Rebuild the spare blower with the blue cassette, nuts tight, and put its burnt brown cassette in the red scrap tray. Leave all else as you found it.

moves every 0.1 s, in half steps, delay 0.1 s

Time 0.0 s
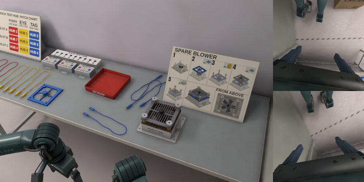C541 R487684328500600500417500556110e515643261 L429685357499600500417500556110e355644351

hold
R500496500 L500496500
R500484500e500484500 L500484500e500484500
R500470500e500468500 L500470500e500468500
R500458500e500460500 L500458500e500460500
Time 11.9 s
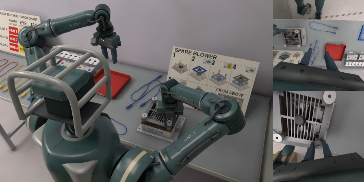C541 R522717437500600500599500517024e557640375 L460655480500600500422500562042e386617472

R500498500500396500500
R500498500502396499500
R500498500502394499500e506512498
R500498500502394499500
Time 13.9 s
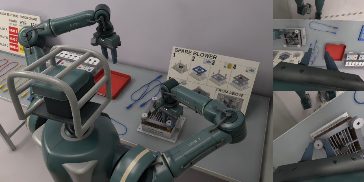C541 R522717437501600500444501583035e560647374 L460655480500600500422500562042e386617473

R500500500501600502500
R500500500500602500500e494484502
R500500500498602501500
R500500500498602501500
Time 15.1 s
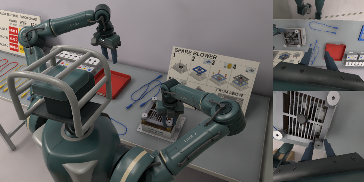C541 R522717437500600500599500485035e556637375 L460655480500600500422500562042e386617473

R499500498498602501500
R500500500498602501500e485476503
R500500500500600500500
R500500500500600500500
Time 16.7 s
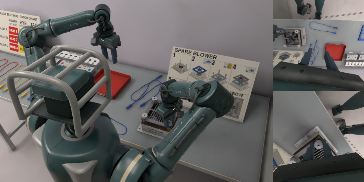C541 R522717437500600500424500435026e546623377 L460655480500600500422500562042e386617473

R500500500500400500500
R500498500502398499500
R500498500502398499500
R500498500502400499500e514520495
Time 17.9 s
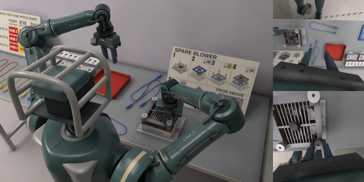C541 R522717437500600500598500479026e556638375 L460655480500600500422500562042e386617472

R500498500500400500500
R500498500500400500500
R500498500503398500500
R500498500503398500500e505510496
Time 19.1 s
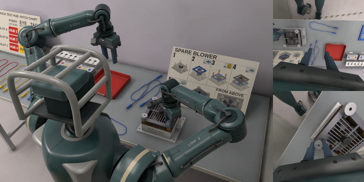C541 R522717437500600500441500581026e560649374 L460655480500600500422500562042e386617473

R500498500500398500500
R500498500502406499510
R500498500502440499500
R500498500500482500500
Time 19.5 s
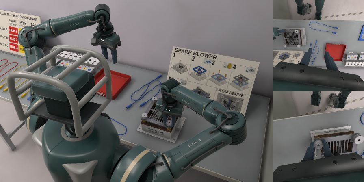C541 R522717437501600500403500523032e561650374 L460655480500600500422500562042e386617472

R500500500498536501500
R500502500498580501500e497486500
R500500500500598500500
R498500501500600500500
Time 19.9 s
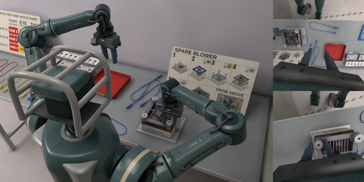C541 R522717437500600500417500555036e560648374 L460655480500600500422500562042e386617472

R500500500498600501500
R500500500498602501500e496486501
R500500500500602500500
R500500500500600500500
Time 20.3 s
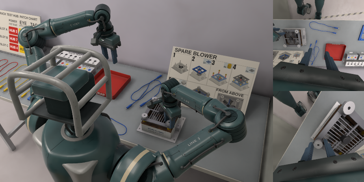C541 R522717437500600499479501598036e559646374 L460655480500600500422500562042e386617472

R500500500500600500500
R500500500500602500500e494482499
R500500500501602502500
R500500500500600500500
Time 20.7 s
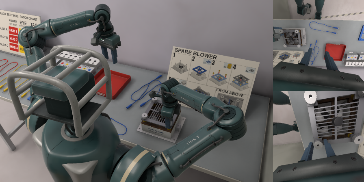C541 R522717437500600500553500585036e558643374 L460655480500600500422500562042e386617472

R500500500498602501500e493480500
R500500500498602501500
R500500500500600500500
R500500500500600500500
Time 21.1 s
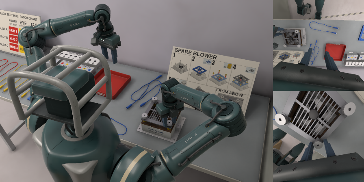C541 R522717437500600500597500523036e557639375 L460655480500600500422500562042e386617472

R500500500500602500500
R500500500500600500500e488478501
R500500500498600501500
R500500500498602501500
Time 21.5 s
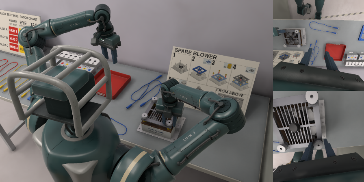C541 R522717437500600500590500457036e555636375 L460655480500600500422500562042e386617472

R500500500500602500500
R500500500500600500500
R500500500500600500500e484474504
R500500500500600500500
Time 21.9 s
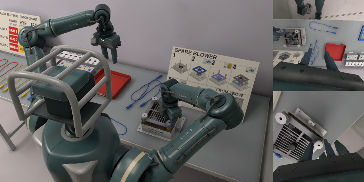C541 R522717437500600500525500403036e551631376 L460655480500600500422500562042e386617472

R499500498498602501500
R500500500498602501500
R501500502500602500500
R500500500500594500484
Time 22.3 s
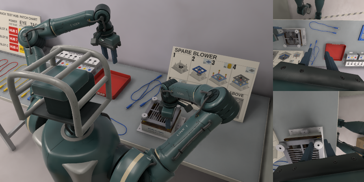C541 R522717437500600500450500413036e547625377 L460655480500600500422500562042e386617472

R500500500500560500500
R500500500500526500500
hold
hold
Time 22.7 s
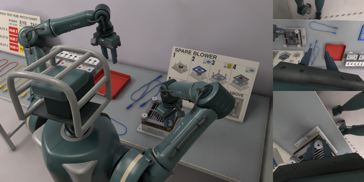C541 R522717437500600500421500438026e545623377 L460655480500600500422500562042e386617472

R500500500500456500492
R500500500500414500500e518518494
R500498500500400500500
R500498500500398500500
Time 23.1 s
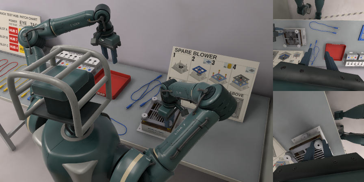C541 R522717437500600500453500412026e549627376 L460655480500600500422500562042e386617472

R500498500500400500500
R500498500502400499500
R500498500502398499500
R500498500501398502500e512518496
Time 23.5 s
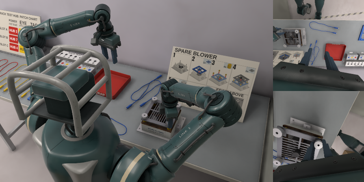C541 R522717437500600500528500404026e553633375 L460655480500600500422500562042e386617472

R500498500501398502500
R500498500502400499500
R500498500502400499500
R500498500503398500500
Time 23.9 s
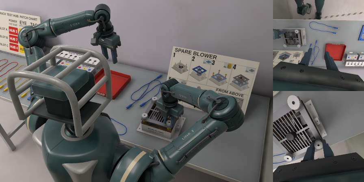C541 R522717437500600500587500451026e555637375 L460655480500600500422500562042e386617472

R500498500501398502500e508516497
R500498500500400500500
R500498500502398499500
R500498500502398499500
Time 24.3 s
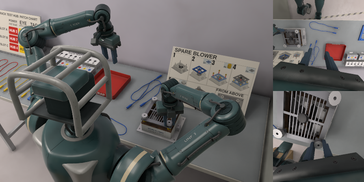C541 R522717437500600500597500526026e557641374 L460655480500600500422500562042e386617472

R500498500500398500500e506512498
R500498500500398500500
R500498500500400500500
R500498500500400500500
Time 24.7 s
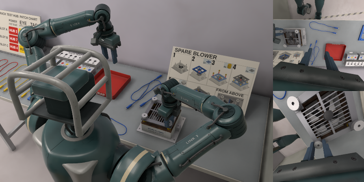C541 R522717437500600500550500586026e559644374 L460655480500600500422500562042e386617472

R500498500502398499500e503510500
R500498500502398499500
R500498500500400500500
R500498500500398500504e503510500
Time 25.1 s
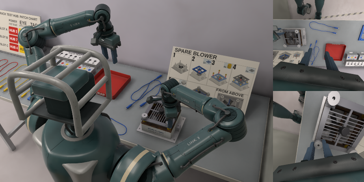C541 R522717437500600500476500597025e560647374 L460655480500600500422500562042e386617472

R500498500500398500504
R500498500502398499500
R500498500502400499500e503508498
R500498500500406500511
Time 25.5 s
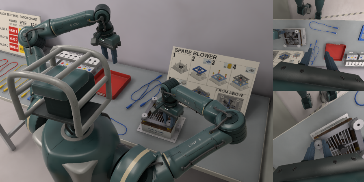C541 R522717437500600500415500553025e560650374 L460655480500600500422500562042e386617472

R500498500500438500500
R500498500500480500500
R500502500500536500500
R500502500500580500500e497488500
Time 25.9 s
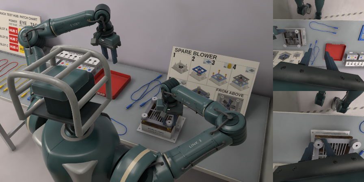C541 R522716437500600500403500523036e561650374 L460655480500600500422500562042e386617473

R500500500500598500500
R500498500500600500500
R500500500498602501500
R500500500498602501500e496484501
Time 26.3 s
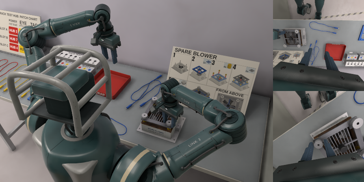C541 R522716437501600500443500582036e560648374 L460655480500600500422500562042e386617472

R500500500500600500500
R500500500500600500500
R500500500501600502500
R500500500500602500500e494484499
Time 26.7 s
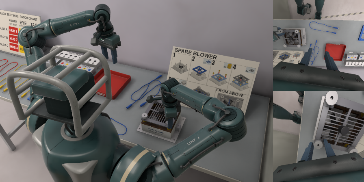C541 R522716437500600500517500599036e559645374 L460655480500600500422500562042e386617473

R499500498498602501500
R500500500498600501500
R500500500500600500500e493482500
R500500500500602500500
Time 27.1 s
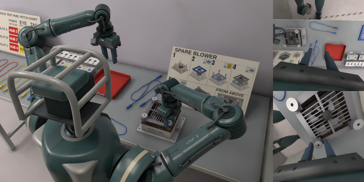C541 R522717437500600499581501558036e558642374 L460655480500600500422500562042e386617472

R500500500500602500500
R500500500500602500500e491480501
R500500500500600500500
R500500500498600501500
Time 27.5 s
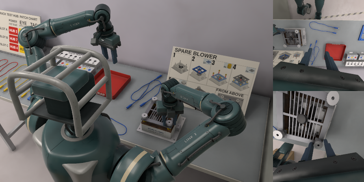C541 R522716437500600500599500485036e556638375 L460655480500600500422500562042e386617472

R500500500498602501500
R500500500500602500500e487476502
R500500500500600500500
R500500500500602500500
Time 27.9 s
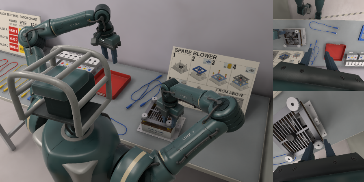C541 R522716437500600500560500420036e553633375 L460655480500600500422500562042e386617472

R500500500500602500500
R500500500498600501500
R500500500498600501500e481472504
R500500500500602500500
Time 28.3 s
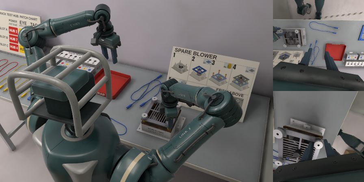C541 R522717437500600500497500400036e551630376 L460655480500600500422500562042e386617472

R500500500500602500500
R500500500500594500485
R500500500500560500500
R500500500500526500500
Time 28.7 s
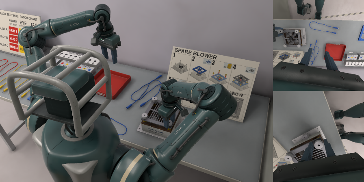C541 R522716437501600500425501433031e546623377 L460655480500600500422500562042e386617472

hold
hold
R500500500500500500492
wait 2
R500500500500456500500
